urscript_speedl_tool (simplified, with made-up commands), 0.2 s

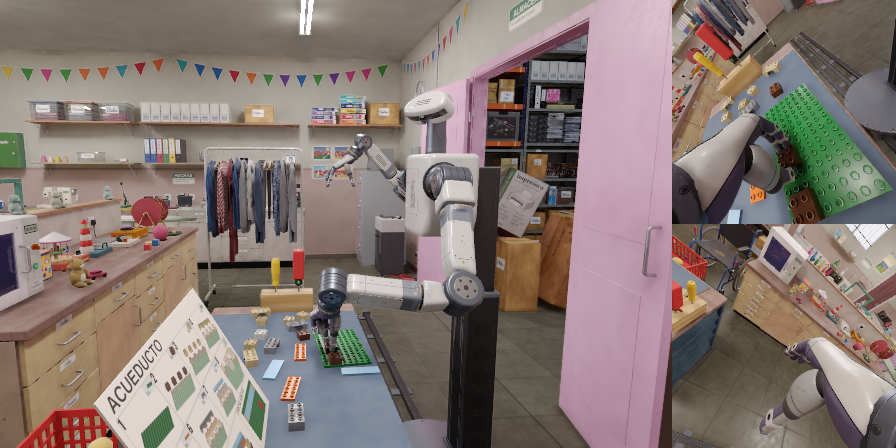R 21 71 1883, 0 100 0, -100 0 -7, 96, tips 15 -12 123, 21 106 124, 4 106 125, -13 107 122, -28 104 102. L -13 483 1080, 0 100 -1, 19 -1 -98, 26, tips 15 -25 124, 23 -66 125, 6 -66 124, -10 -43 56, -22 -41 51. Base. Camera 522, 0 13 99, 100 0 0

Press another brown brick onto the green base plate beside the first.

right: speedl(in_tool([0.000, 0.000, 0.000, 0.00, 0.00, 0.00]), a=5)
right: rq_move(0)
right: set_thumb([0.000, 0.000, 0.000])
right: set_index([0.000, 0.000, 0.000])
right: set_middle([0.000, 0.000, 0.000])
right: set_ring([0.000, 0.000, 0.000])
right: set_little([0.000, 0.000, 0.000])
left: speedl(in_tool([0.002, 0.000, -0.023, 0.02, 0.01, 0.01]), a=5)
left: rq_move(221)
left: set_thumb([-0.011, 0.141, 0.040])
left: set_index([0.006, -0.071, 0.016])
left: set_middle([0.004, -0.066, 0.021])
left: set_ring([0.000, 0.000, 0.000])
left: set_little([0.000, 0.000, 0.000])
set_base([0.000, 0.000, 0.00])
